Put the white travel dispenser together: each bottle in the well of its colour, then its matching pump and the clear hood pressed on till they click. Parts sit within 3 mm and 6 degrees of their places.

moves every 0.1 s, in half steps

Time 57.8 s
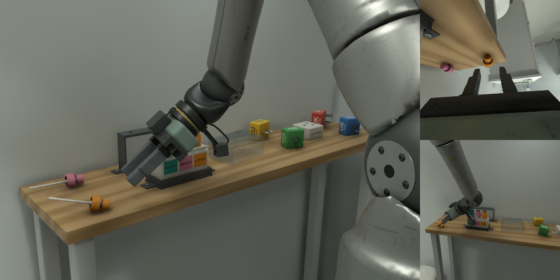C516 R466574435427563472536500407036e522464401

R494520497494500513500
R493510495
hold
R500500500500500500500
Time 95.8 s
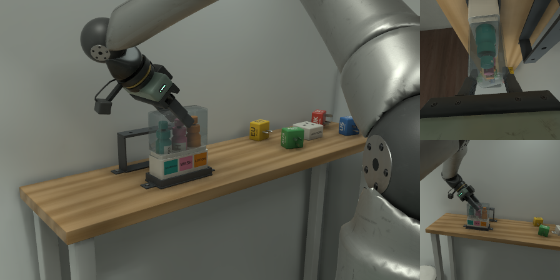C516 R487557474555571544438500578047e532479417

R502502498
R502504498
R500506500
R500508500
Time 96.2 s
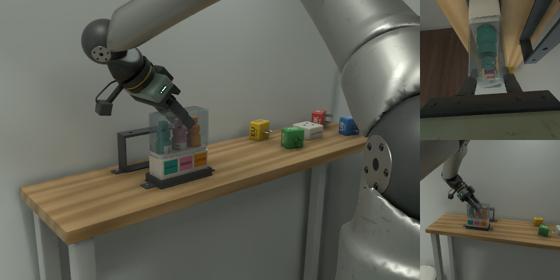C516 R488558474555571544438500578047e532479417

R500508500
R500506500
R500504500
hold
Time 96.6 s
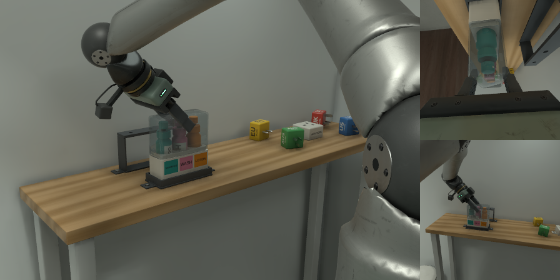C516 R488559474555571544438500578047e532480417

hold
R500510500
R500518500498500498500
R500526500
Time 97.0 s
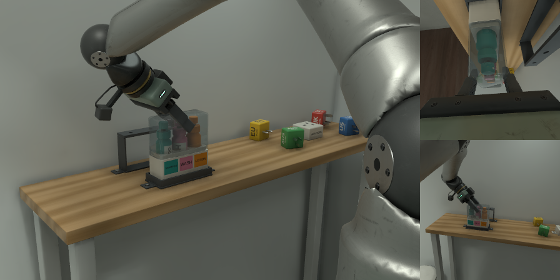C516 R488560474556571544438500578047e531480418

R500534500
R500536500
hold
R500524500
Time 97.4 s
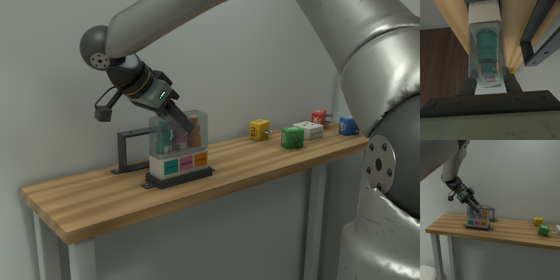C516 R488560474556570544438500578047e530481418

R500512500e507506505
R500500500
R500490500
R500488498
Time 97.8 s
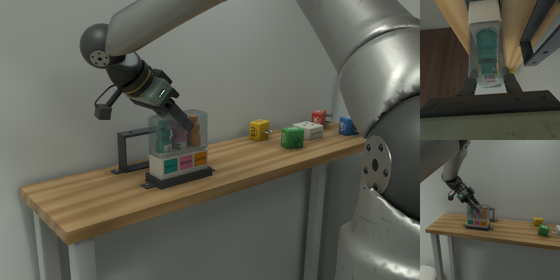C516 R487559474556571544438501578047e531480417

hold
hold
hold
R500504498
R500510500
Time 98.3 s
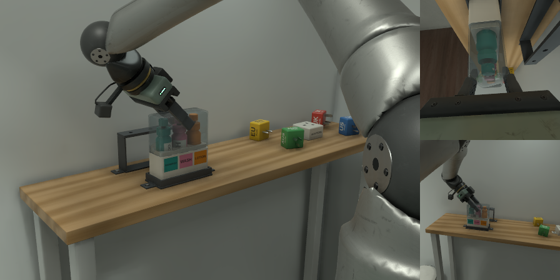C516 R488558474555571544438500578047e531480417

R500510500
R500506498500498500523
hold
R502502500498500500500
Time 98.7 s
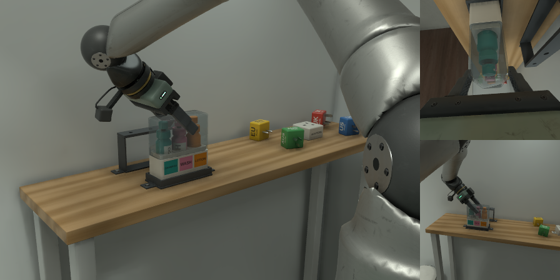C516 R488560474555571544437500578070e531480417

hold
R498500500
R495494495
R489486491
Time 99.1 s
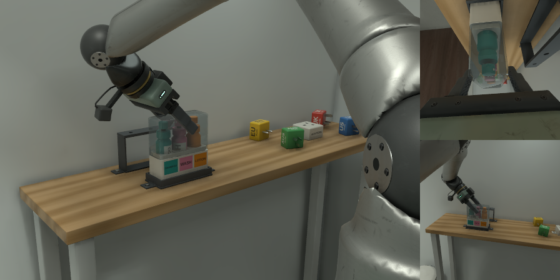C516 R487560474555571544437501578070e531480417

R478472483
R471460476500500500540
R465448472e484484484
R461442469e484484484
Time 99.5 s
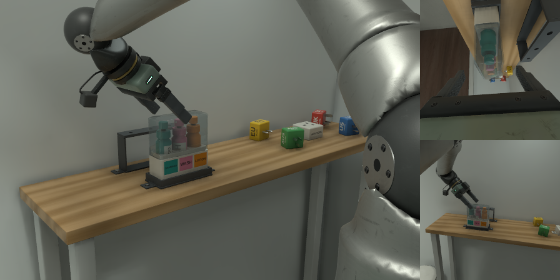C516 R482553470555571544437501578100e528477414

R463444472
R469450476
R480464484
R487480490
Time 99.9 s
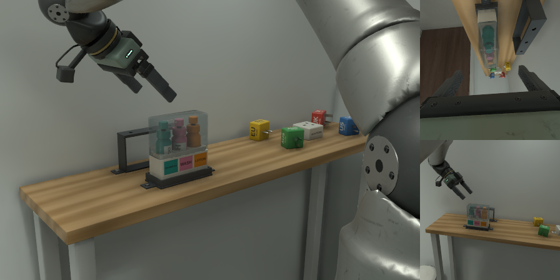C516 R474541464555571544437501578110e524473411

R495490495
hold
hold
hold
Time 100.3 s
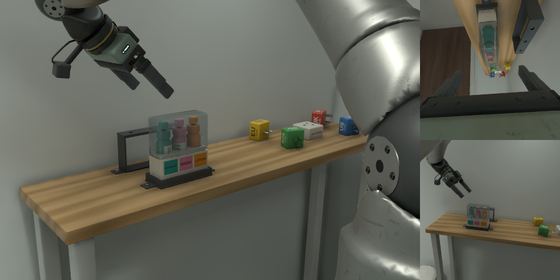C516 R474539463555571544437501578110e524473410

hold
hold
hold
hold
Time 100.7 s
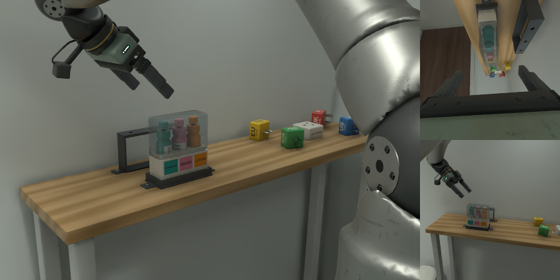C516 R474539463555571544437501578110e524473410

hold
